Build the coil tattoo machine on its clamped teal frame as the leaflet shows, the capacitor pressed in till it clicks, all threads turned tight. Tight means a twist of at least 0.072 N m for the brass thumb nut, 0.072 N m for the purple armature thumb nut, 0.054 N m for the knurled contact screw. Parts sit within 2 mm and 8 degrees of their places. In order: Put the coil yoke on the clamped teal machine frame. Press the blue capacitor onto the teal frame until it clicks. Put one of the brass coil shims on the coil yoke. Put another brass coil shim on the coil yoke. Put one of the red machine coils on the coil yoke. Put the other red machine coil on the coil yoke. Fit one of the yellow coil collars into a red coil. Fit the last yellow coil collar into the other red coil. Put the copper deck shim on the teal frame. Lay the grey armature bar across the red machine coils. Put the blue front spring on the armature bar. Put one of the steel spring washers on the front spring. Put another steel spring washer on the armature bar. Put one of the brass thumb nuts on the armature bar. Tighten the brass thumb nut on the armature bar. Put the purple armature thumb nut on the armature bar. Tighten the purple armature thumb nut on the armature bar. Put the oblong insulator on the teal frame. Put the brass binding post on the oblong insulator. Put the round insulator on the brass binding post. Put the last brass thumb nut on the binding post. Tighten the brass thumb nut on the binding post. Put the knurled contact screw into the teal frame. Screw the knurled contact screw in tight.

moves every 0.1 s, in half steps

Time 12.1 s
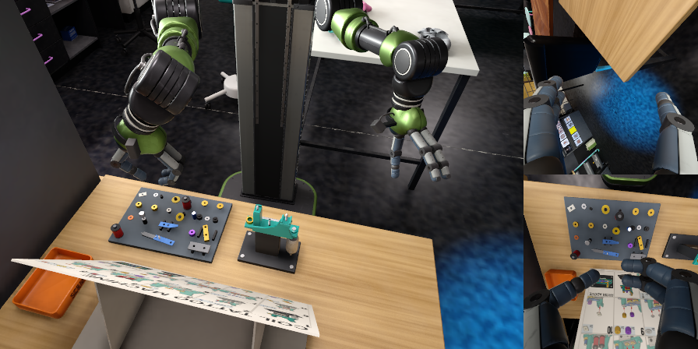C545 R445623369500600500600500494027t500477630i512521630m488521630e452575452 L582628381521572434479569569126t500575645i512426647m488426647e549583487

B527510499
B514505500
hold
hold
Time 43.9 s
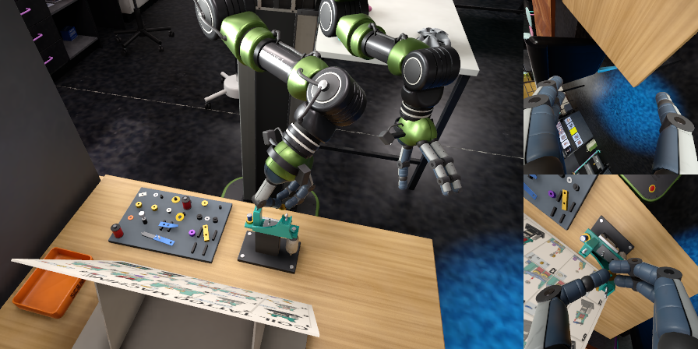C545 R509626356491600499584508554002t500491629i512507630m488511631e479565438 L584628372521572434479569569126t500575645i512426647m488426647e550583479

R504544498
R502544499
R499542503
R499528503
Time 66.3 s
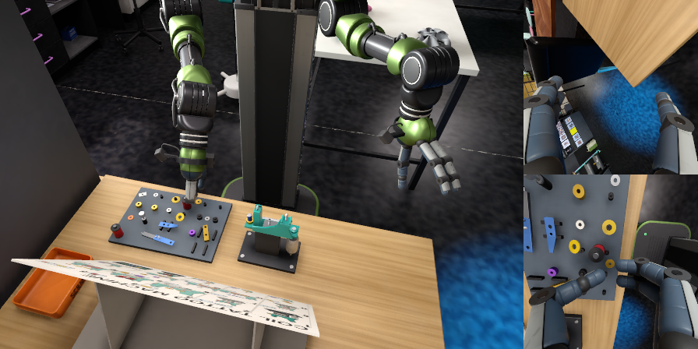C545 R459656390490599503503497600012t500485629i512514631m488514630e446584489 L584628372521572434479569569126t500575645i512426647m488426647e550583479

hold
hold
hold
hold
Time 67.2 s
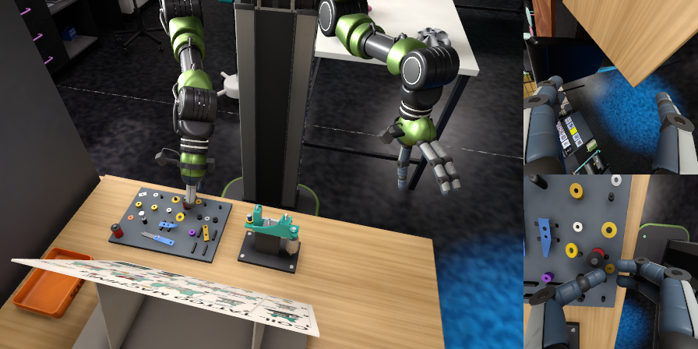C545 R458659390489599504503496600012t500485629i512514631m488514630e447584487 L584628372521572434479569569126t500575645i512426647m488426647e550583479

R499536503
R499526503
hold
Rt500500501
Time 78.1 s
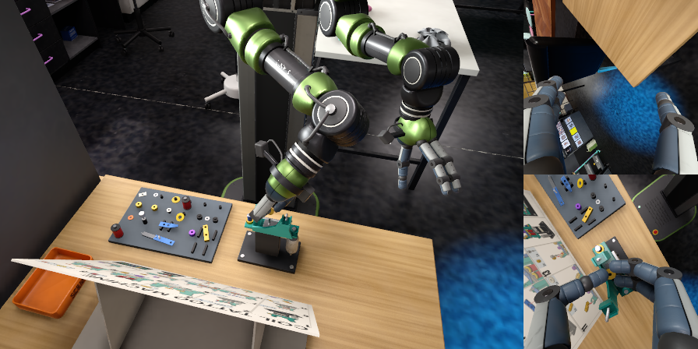C545 R503629356472594517565506576003t500489629i512507630m488511631e483559431 L584628372521572434479569569126t500575645i512426647m488426647e550583479

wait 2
R498504501
R498512501
R500522500
R498528501
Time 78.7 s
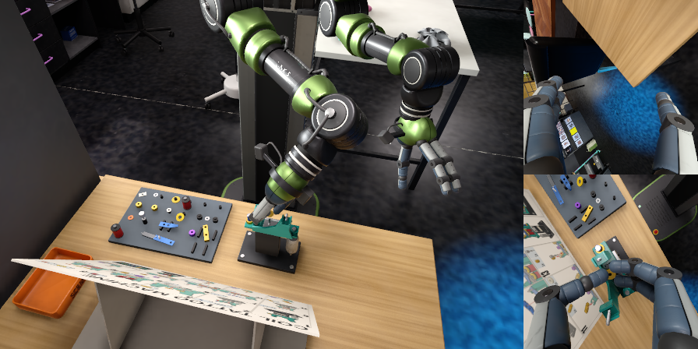C545 R503631356472595516565506576003t500489629i512507630m488511631e483558430 L584628372521572434479569569126t500575645i512426647m488426647e550583479

R499522503
hold
hold
hold
R499504503
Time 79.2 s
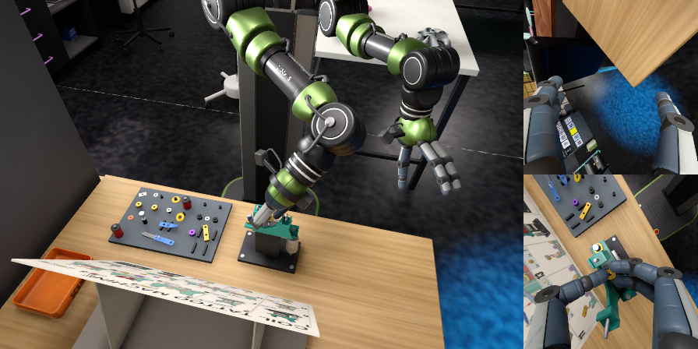C545 R503634356472594517565506576003t500489629i512507630m488511631e484557429 L584628372521572434479569569126t500575645i512426647m488426647e550583479

R499506503
R499508503
R499508503
hold
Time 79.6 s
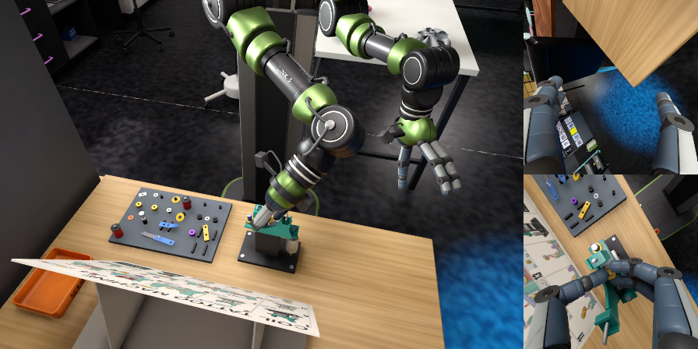C545 R503636356472594517565506576003t500489629i512507630m488511631e485556428 L584628372521572434479569569126t500575645i512426647m488426647e550583479

hold
hold
R497502503
R499506503t500501500
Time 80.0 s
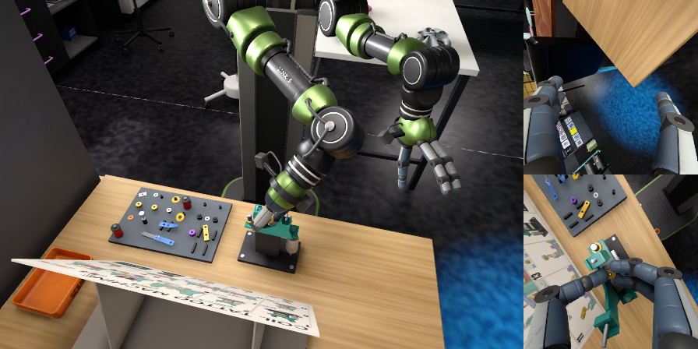C545 R503636356472595516565506576003t500489629i512507630m488511631e485556428 L584628372521572434479569569126t500575645i512426647m488426647e550583479

Rm500499500
Rt500499500i500501500m500501500
Rt500498500i500503500m500503500
R497498503t500496500i500504500m500504500
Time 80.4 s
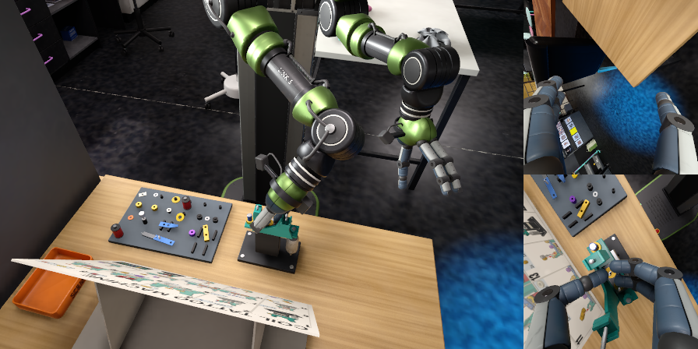C545 R503637356472594517565506576005t500488630i512508630m488512631e485555428 L584628372521572434479569569126t500575645i512426647m488426647e550583479

Rt500498500i500505500m500502500
hold
hold
R499496503m500500499
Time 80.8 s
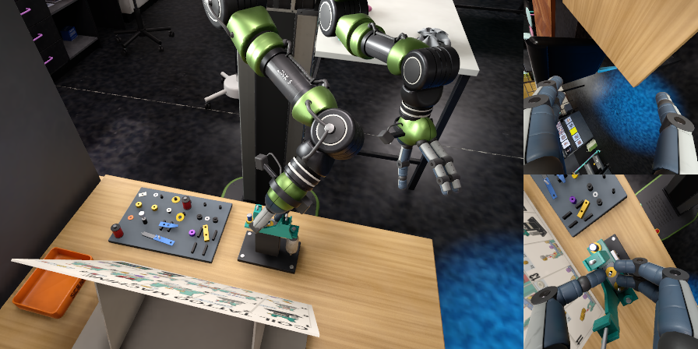C545 R503637356472594517565506576011t500486630i512512630m488514631e485556428 L584628372521572434479569569126t500575645i512426647m488426647e550583479

R499488503i500501501
R499476503
R497462503
R497454503
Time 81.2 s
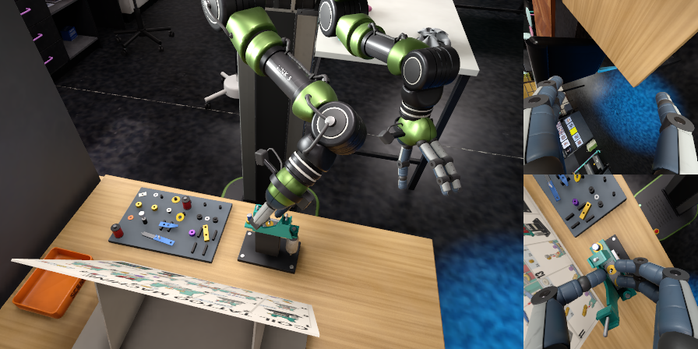C545 R503633356472595516565506576011t500486630i512513631m488514631e484557429 L584628372521572434479569569126t500575645i512426647m488426647e550583479

R497464503
R499478503
hold
hold
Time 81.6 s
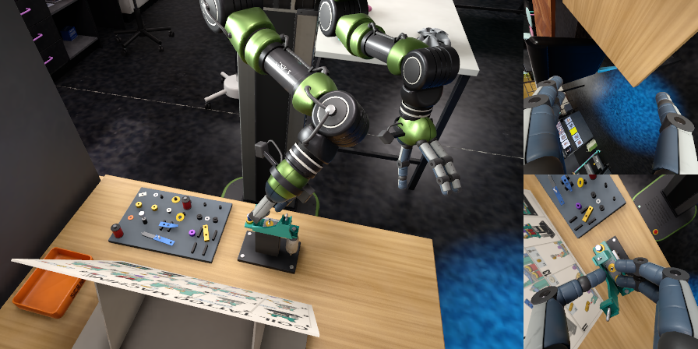C545 R503630356472595516565506576011t500486630i512513631m488514631e483559431 L584628372521572434479569569126t500575645i512426647m488426647e550583479

hold
hold
R492474508t500498500i500502500m500501500
R480456515499500498500
R450472532495500493500
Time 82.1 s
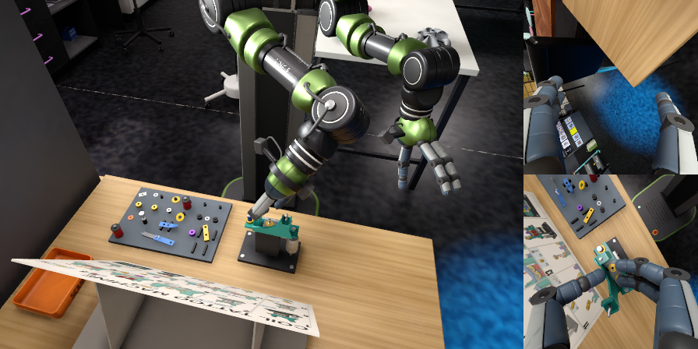C545 R502627357472595516565506576013t500485630i512514631m488514631e482561432 L584628372521572434479569569126t500575645i512426647m488426647e550583479

R417506550489500489500
R393542566488500486500
R383556573485500485500
R383564573487500484500
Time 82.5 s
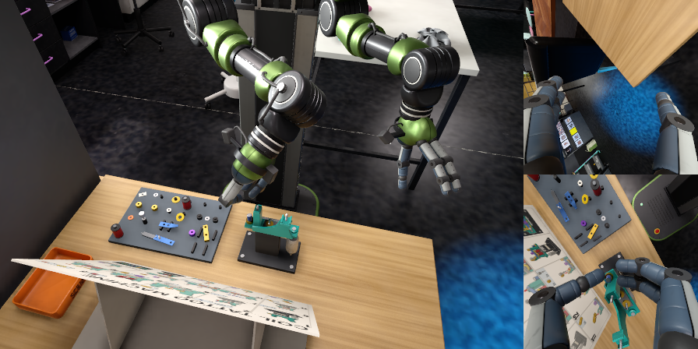C545 R487630365479597510565506576014t500484630i512515631m488515631e468575448 L584628372521572434479569569126t500575645i512426647m488426647e550583479

R385566572485500485500
R386568569485500485500
R387568571485500485500
R390564570488500486500
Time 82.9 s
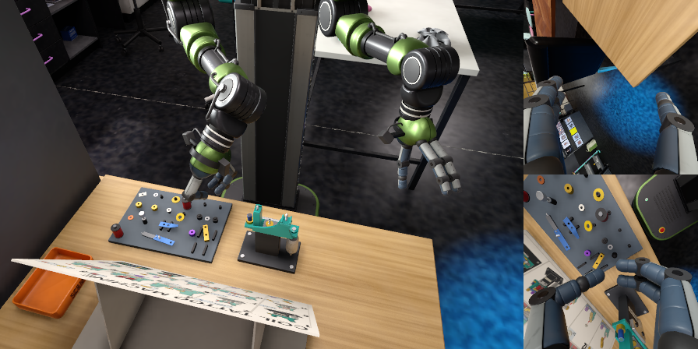C545 R468642377489599502566506575014t500484630i512515631m488515631e454583469 L584628372521572434479569569126t500575645i512426647m488426647e550583479

R399560564488500486500
R423552549489500489500
R448544532
R475528517
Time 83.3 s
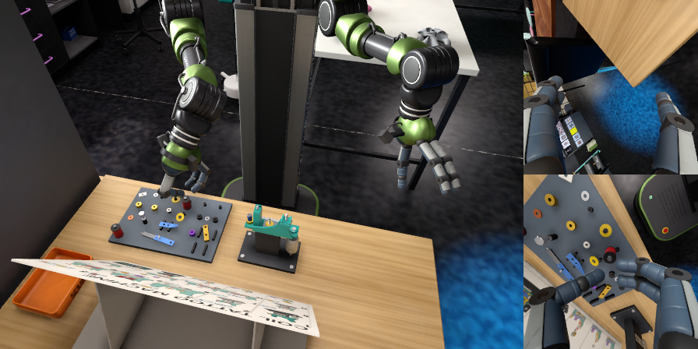C545 R455650385496600496566506575014t500484630i512515631m488515631e448584483 L584628372521572434479570569126t500575645i512426647m488426647e550583479

hold
hold
hold
hold
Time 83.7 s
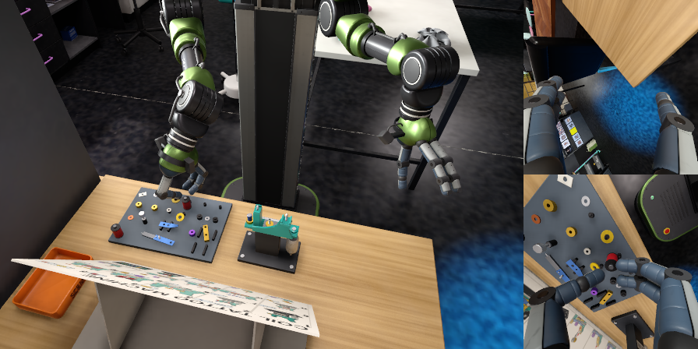C545 R453653386496600496566506575014t500484630i512515631m488515631e447584484 L584628372521572434479569569126t500575645i512426647m488426647e550583479

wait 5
R501500502
hold
hold
R503512501499500498500
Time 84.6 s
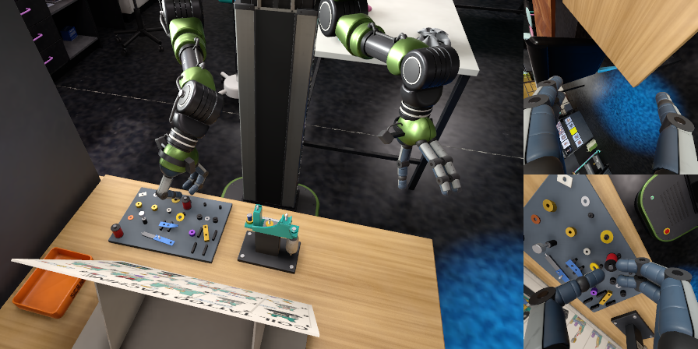C545 R453653386496600496566506575014t500484630i512515631m488515631e447584484 L584628372521572434479569569126t500575645i512426647m488426647e550583479

R504524498
R504528498
R502522499
R501512502
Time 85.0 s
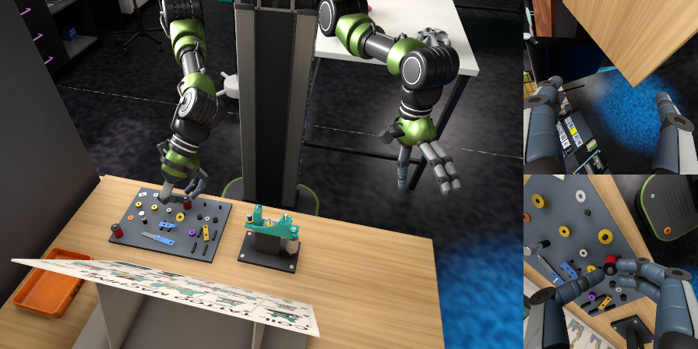C545 R454657385496600495566506575014t500484630i512515631m488515631e448584483 L584628372521572434479569569126t500575645i512426647m488426647e550583479

hold
hold
Rt500504500i500495500m500496500
Rt500502499i500498499m500499499
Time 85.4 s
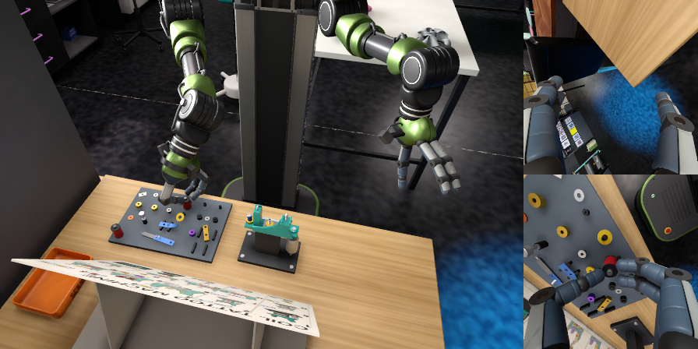C545 R454658385496600495566506575014t500484630i512515631m488515631e448584483 L584628372521572434479569569126t500575645i512426647m488426647e550583479

Rt500504498i500497499m500498499
Ri500499498
Rt500504498i500497498m500497499
hold
Rt500501500i500498499m500499500
Rt500502500
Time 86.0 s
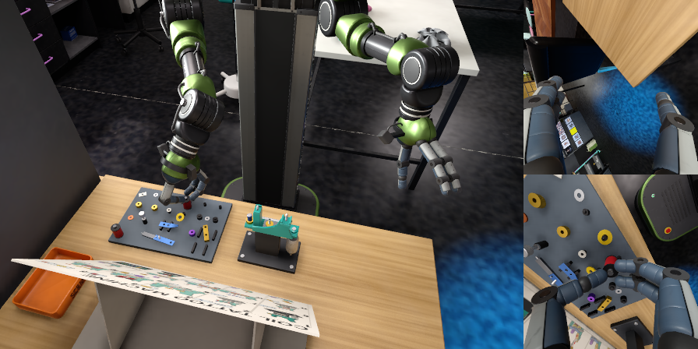C545 R454658385496600495566506575009t500487629i512513631m488512630e448584483 L584628372521572434479569569126t500575645i512426647m488426647e550583479

Ri500497499m500498500
Rt500503499
Ri500496498m500497499
R501498502t500504498
R501492502
R501474502
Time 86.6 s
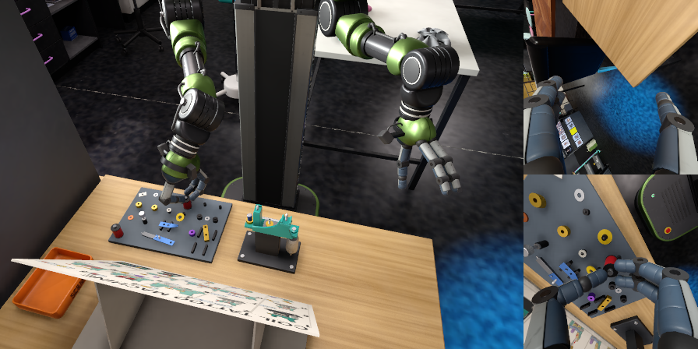C545 R454658385496600495566506575008t500487629i512513631m488512630e448584483 L584628372521572434479569569126t500575645i512426647m488426647e550583479

R501446502
R511416495500502500500
R531388485500506500500i500496498m500497498
R559382469500512500500
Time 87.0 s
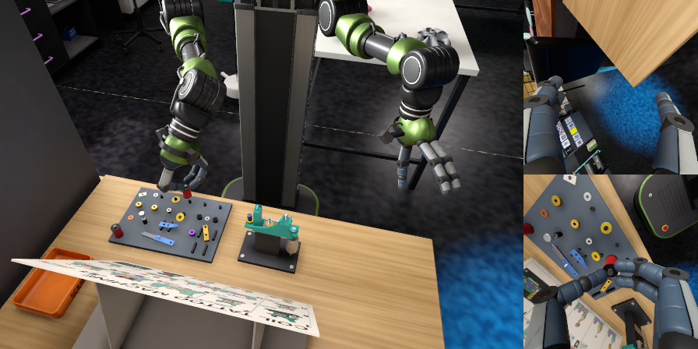C545 R457643384496600495568506573008t500487629i512513631m488512630e447584484 L584628372521572434479570569126t500575645i512426647m488426647e550583479

R588392452500518500500t500505497i500495498m500496498
R611410439500524500500
R623424431499526498500
R627430430499528498500
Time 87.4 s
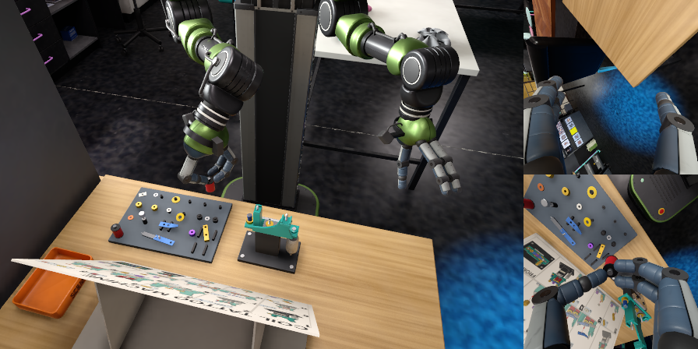C545 R475628374496600495577506564008t500487629i512513631m488512630e454583469 L584628372521572434479569569126t500575645i512426647m488426647e550583479

R627432430499528498500
R627432430499528498500
R627432430499528498500
R616446436499526498500
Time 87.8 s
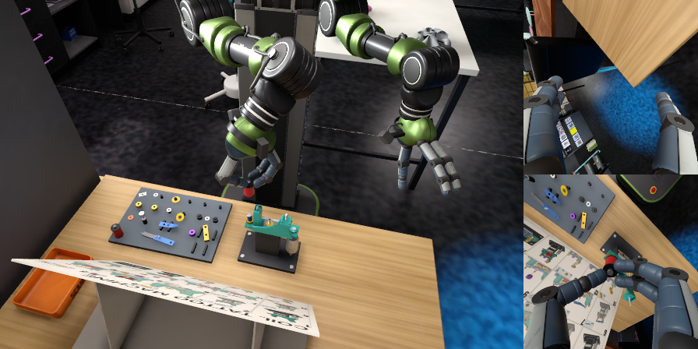C545 R496618361496600495586506550008t500487629i512513631m488512630e468575449 L584628372521572434479569569126t500575645i512426647m488426647e550583479

R599468446499524498500
R574496460500518500500
R548518474
R527534487
